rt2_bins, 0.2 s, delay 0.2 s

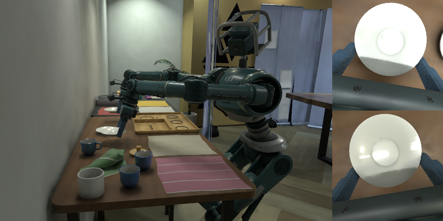R 634 -301 875, 34 0 -94, 1 -100 0, 106. L 627 80 858, 34 1 -94, 1 -100 -1, 105. Base. Camera 617 1186 1185, -17 -96 -21, -98 17 2

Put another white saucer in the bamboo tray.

0 114 128 132 128 128 128 31 117 124 133 128 128 128 35 128 128 128
